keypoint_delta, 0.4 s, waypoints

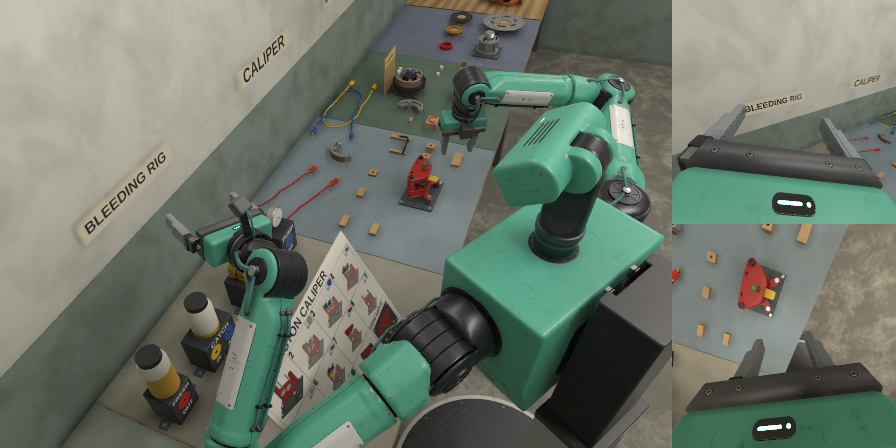R 273 855 1116, -2 98 18, 99 0 12, 60. L -257 600 640, -66 7 75, 74 22 64, 110. Base. Camera 1099, -4 71 70, 100 6 0

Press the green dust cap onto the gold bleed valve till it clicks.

R501501499499499499499499499 L500500500 B500500500
